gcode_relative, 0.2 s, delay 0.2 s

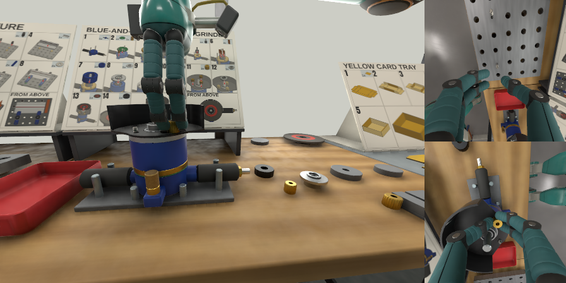R 406 19 120, -5 0 -100, -99 9 5, 5, tips 0 -11 145, 12 8 145, -12 14 146. L 373 452 195, 0 0 -100, 98 -17 0, 19, tips 0 19 145, 12 -18 146, -12 -18 147. Base. Head -6 16. Camera 190 -10 149, 96 -10 -27, -11 -99 0

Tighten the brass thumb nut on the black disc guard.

T1 G91 G1 X-0.5 Y-0.8 Z-0.1 A0.0 B0.0 C-12.1 S0.0
T1 M100 (thumb) 0.0 5.0 -4.0
T1 M100 (index) 0.0 -3.2 -2.6
T1 M100 (middle) 0.0 -5.7 -3.7
T2 G91 G1 X0.0 Y0.0 Z0.0 A0.0 B0.0 C0.0 S19.3
